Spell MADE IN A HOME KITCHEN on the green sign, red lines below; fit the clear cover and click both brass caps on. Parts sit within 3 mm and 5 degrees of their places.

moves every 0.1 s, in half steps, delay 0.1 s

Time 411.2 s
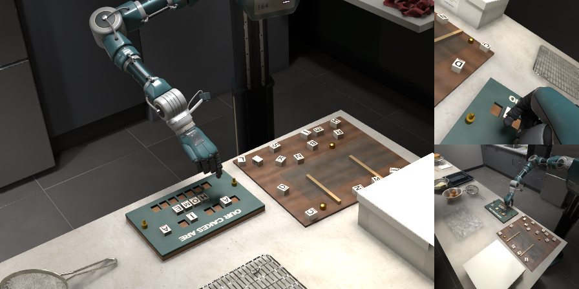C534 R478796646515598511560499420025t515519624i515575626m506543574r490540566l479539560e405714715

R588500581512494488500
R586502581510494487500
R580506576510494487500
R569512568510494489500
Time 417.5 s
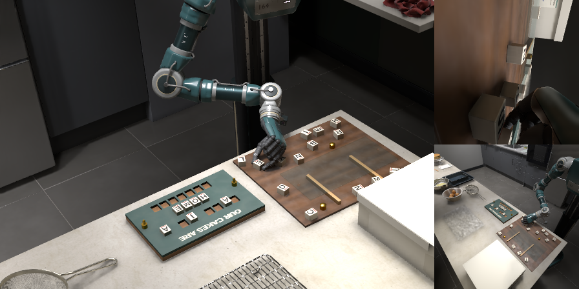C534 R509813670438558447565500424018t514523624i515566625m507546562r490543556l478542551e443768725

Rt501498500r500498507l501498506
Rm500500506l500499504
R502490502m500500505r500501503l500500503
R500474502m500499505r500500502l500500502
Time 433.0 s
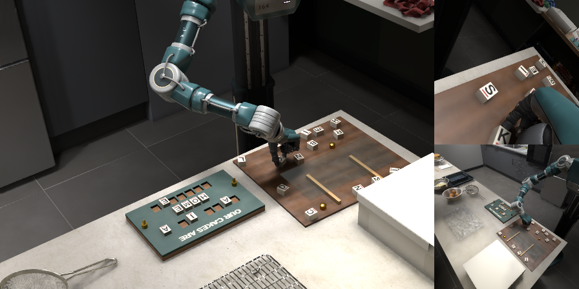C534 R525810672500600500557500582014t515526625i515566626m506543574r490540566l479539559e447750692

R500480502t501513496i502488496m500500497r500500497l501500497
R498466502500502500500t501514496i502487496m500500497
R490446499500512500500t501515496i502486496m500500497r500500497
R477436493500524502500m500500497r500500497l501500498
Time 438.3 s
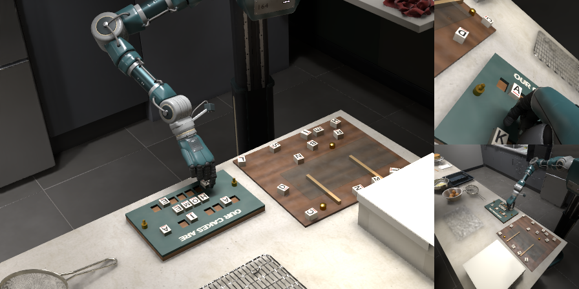C534 R468806646500600500554500416025t515519625i515575626m506544569r490540562l478540555e405720719

R540430506500494500500r500500502l500500502
R572442504500490500500m500500502r500500502
R600468506500486500500
R619488504500482500500m500500501l501500502
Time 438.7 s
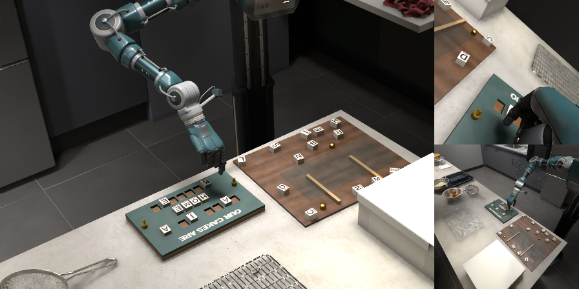C534 R481795647500600500559500419025t515519625i515575626m506544574r490540566l478540558e407722717

R619494502498482502500
R621498505498482500500
R618498506500482500500
R619498504500482500500l500499500
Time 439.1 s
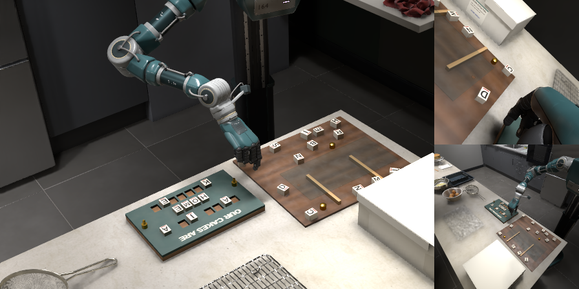C534 R506794647500600500569500428025t515519625i515575626m506544574r490540566l479540559e420740709

R617498504498482500500
R617498504498482500500
R617498504500484500500
R619498504500484500500
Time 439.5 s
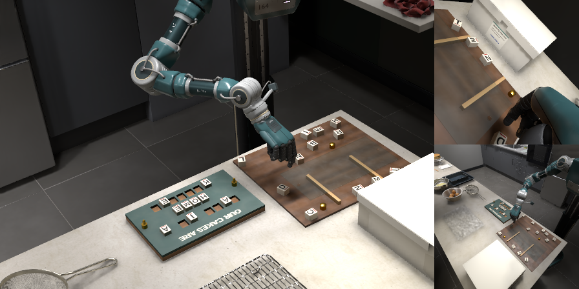C534 R529794647500600500578500437025t515519625i515575626m506544574r490540566l479539559e438751700

R619498504500482500500
R619498504498482500500
R617498504498482500500e594508461
R616498506498482500500
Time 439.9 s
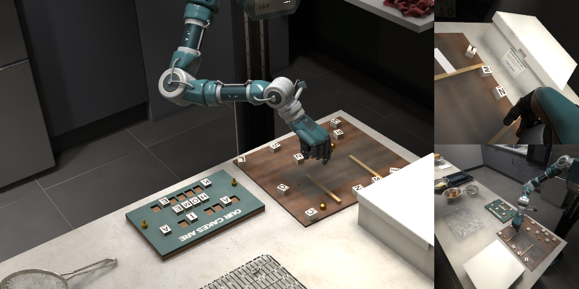C534 R551794647500600500584501446025t515519625i515575626m506544574r490540566l479539559e454755694

R617498504500484500500
R619498504500484498500
R619498504498482498500
R617500504498482500500
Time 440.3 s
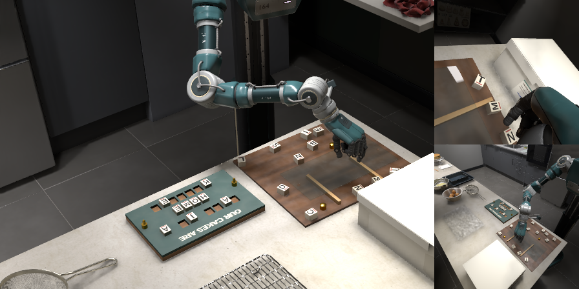C534 R578795647500600500591500458025t515519625i515575626m506544574r490540566l479539559e480755686

R615504504498484500500
R606516505498486500500
R592526505498486498500
R562530503
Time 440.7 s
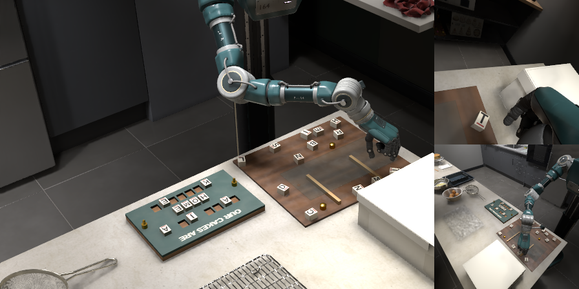C534 R599798647499600500595501469025t515519625i515575626m506544574r490540566l479539559e501751686

R534528501500496500500
R514518502500498500500
hold
hold
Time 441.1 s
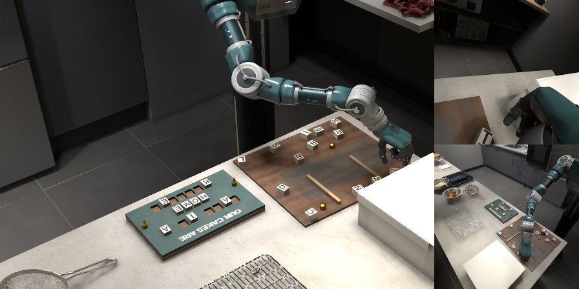C534 R604802647499600500596501471025t515519625i515575626m506544574r490540566l479539559e506750687

hold
hold
hold
R501508506
R504518513
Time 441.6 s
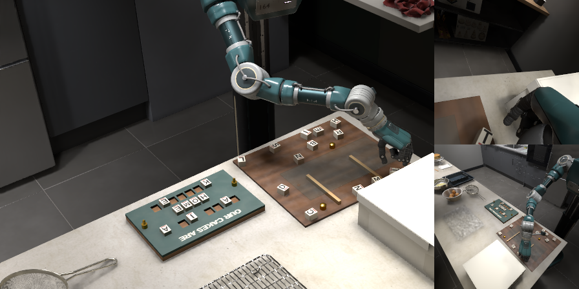C534 R604802648500600500596500471025t515519625i515575626m506544574r490540566l479539559e506750687

R506530517
R506536515e506500503
R505536511e506494497
R501524504e503492494
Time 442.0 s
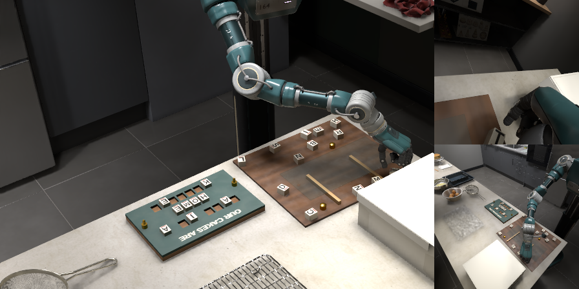C534 R605809650499600500596501471025t515519625i515575626m506544574r490540566l479539559e507751688

R500512502
hold
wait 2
R500500502t501506500i500493500
hold
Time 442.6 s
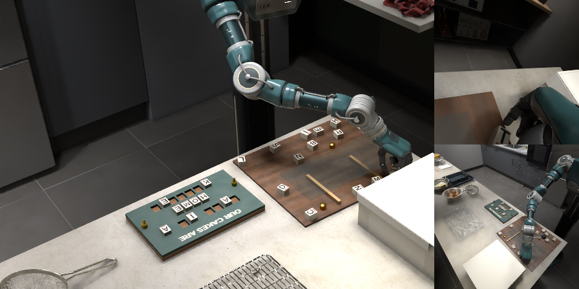C534 R605811650500600500596500471025t515519625i515575626m506544574r490540566l479539559e507751688

R502502502t500505500i500493500
Rt500505500i500493500
Rt500504500i500493500
R499498504t500505500
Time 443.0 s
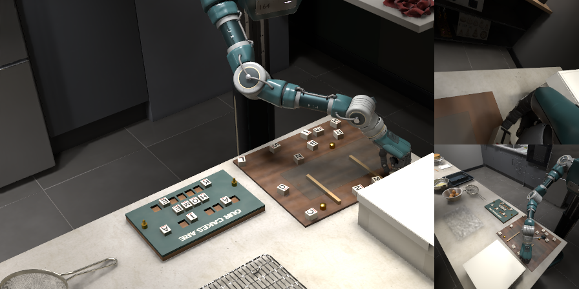C534 R605811650500600500596500471014t515526625i515566626m506544574r490540566l479539559e507751688

R499496504t500504499i500494498r500500499
R498492502t500509497i501489496m500500497r500500497l500501498
R500478502t501514496i502486495l501500497
R498460502m500500497r500500497l501501497
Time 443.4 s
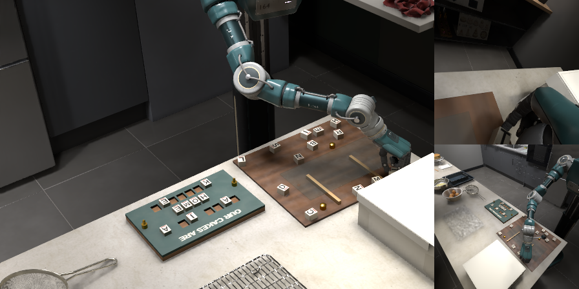C534 R605810650499600500596501471013t515525624i515564625m506544573r490540564l479539558e507750687

R484436502500502498500t501515496m500500497r500500497l501501498
R464422501500504500500m500500497r500500497l500500498
R430438498500508500500t501514497m500500497r500500497l500500498
R402466496500514500500
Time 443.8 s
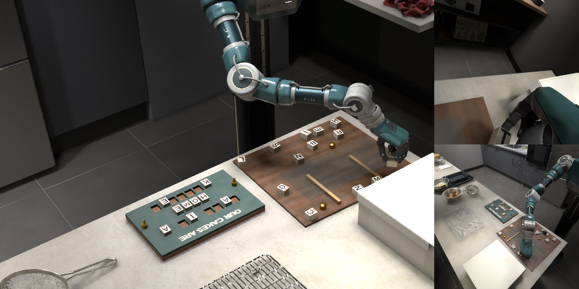C534 R600797650500600500595500469013t515526624i515564625m506544569r490540561l479540555e497750683

R382490494502516500500m500500497r500501497l500501498
R380496493502516500500
R380500493502516500500e390504509
R381502496500516502500m500500497r500501498l500501498
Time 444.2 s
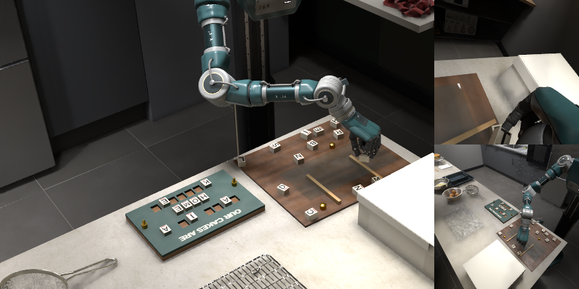C534 R577794648501600500591499459013t515526624i515564625m507544566r490540558l479541553e474753685

R382502494500516502500
R384502494502516502500
R382500494502516500500m500501499r499501499
R384500494500516500500
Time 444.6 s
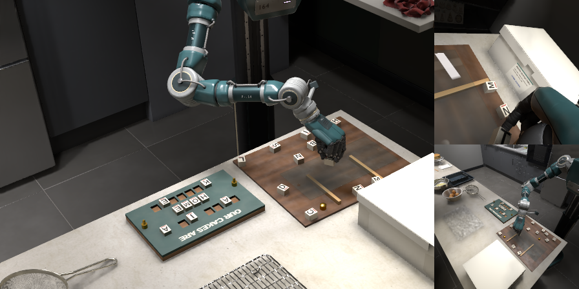C534 R552794646500600500586500448013t515526624i515564625m507544563r490541556l478541551e453751690

R382500492500516500500
R384500492502516502500
R382500494502516502500
R384502494500516500500
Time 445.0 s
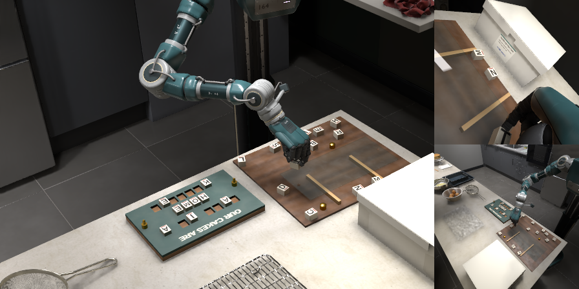C534 R528794644500600500579500439013t515526624i515564625m507545563r490542556l478541551e433745698

R384500494500516500500
R384500494500516500500
R382500492500516500500
R382500492500516500500
